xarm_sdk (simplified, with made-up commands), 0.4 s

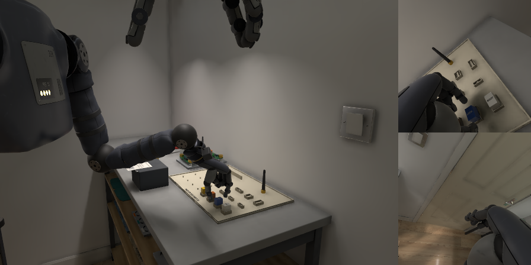R 400 -270 454, 0 0 -100, 100 0 0, 96, tips 15 -12 123, 21 106 124, 4 106 125, -13 107 122, -28 104 102. L 497 198 44, 0 0 -100, -92 -39 0, 22, tips 15 -21 124, 15 -73 126, 6 -44 74, -10 -40 66, -21 -39 60. Base. Camera 390 -574 414, 6 97 -21, 100 -6 0
right.set_servo_cartesian([400.0, -269.8, 453.5, -180.0, 0.0, 90.0])
right.set_gripper_position(850)
right.move_thumb(15.0, -12.0, 123.1)
right.move_index(21.1, 105.6, 124.2)
right.move_middle(4.0, 106.3, 125.3)
right.move_ring(-12.5, 106.7, 121.6)
right.move_little(-28.1, 104.4, 102.2)
left.set_servo_cartesian([497.3, 198.5, 44.5, -180.0, 0.1, -67.2])
left.set_gripper_position(197)
left.move_thumb(14.9, -21.1, 124.2)
left.move_index(15.1, -72.8, 125.7)
left.move_middle(6.3, -43.7, 73.9)
left.move_ring(-9.7, -40.5, 66.1)
left.move_little(-21.2, -38.6, 59.8)
base.move(0.0, 0.0, 0.0)

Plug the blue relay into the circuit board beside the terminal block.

right.set_servo_cartesian([399.7, -269.8, 453.6, -180.0, 0.0, 90.0])
left.set_servo_cartesian([497.1, 198.4, 36.8, -179.9, 0.0, -67.2])
left.set_gripper_position(198)
left.move_thumb(15.0, -21.6, 124.6)
left.move_index(15.0, -72.7, 125.7)
left.move_middle(6.3, -43.2, 73.3)
left.move_little(-20.9, -39.1, 59.4)
